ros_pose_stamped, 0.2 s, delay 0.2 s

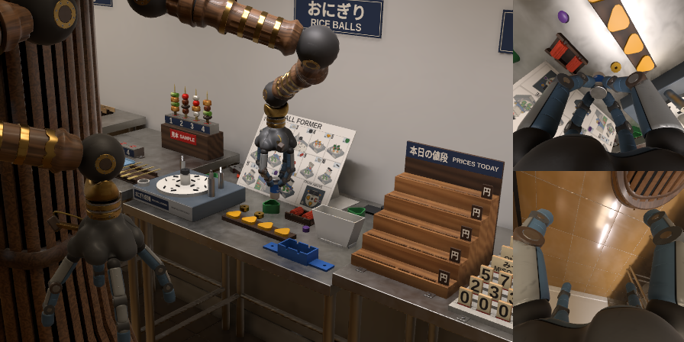R 300 -445 240, 0 0 -100, 77 64 0, 195, tips 0 -110 179, 109 0 179, 0 109 179, -109 0 179. L 323 599 129, 0 0 -100, -37 -93 0, 26, tips 0 23 178, 23 0 179, 0 -23 179, -23 0 179. Base. Camera 875 -1433 883, -27 90 -33, 96 29 1
right_pose: {position: {x: 0.3004, y: -0.4446, z: 0.2403}, orientation: {x: -0.425, y: -0.905, z: 0.001, w: 0.001}}
right_gripper: {position: 0.1954}
right_thumb: {thumb_x: 0.0000, thumb_y: -0.1096, thumb_z: 0.1789}
right_index: {index_x: 0.1094, index_y: 0.0000, index_z: 0.1790}
right_middle: {middle_x: 0.0000, middle_y: 0.1094, middle_z: 0.1790}
right_ring: {ring_x: -0.1094, ring_y: 0.0000, ring_z: 0.1790}
left_pose: {position: {x: 0.3227, y: 0.5989, z: 0.1287}, orientation: {x: -0.982, y: 0.187, z: 0.000, w: 0.001}}
left_gripper: {position: 0.0264}
left_thumb: {thumb_x: 0.0000, thumb_y: 0.0234, thumb_z: 0.1779}
left_index: {index_x: 0.0227, index_y: 0.0004, index_z: 0.1790}
left_middle: {middle_x: 0.0000, middle_y: -0.0225, middle_z: 0.1785}
left_ring: {ring_x: -0.0229, ring_y: -0.0003, ring_z: 0.1786}
base: {forward: 0.0000, left: 0.0000, turn_left: 0.000}

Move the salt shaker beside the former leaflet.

right_pose: {position: {x: 0.3004, y: -0.4442, z: 0.2406}, orientation: {x: -0.425, y: -0.905, z: 0.001, w: 0.001}}
left_pose: {position: {x: 0.2585, y: 0.6850, z: 0.1156}, orientation: {x: -0.992, y: 0.130, z: -0.001, w: -0.001}}
left_gripper: {position: 0.0119}
left_thumb: {thumb_x: 0.0000, thumb_y: 0.0131, thumb_z: 0.1725}
left_index: {index_x: 0.0042, index_y: 0.0001, index_z: 0.1695}
left_middle: {middle_x: -0.0001, middle_y: -0.0059, middle_z: 0.1697}
left_ring: {ring_x: -0.0055, ring_y: -0.0004, ring_z: 0.1693}
base: {forward: 0.0001, left: 0.0000, turn_left: 0.000}
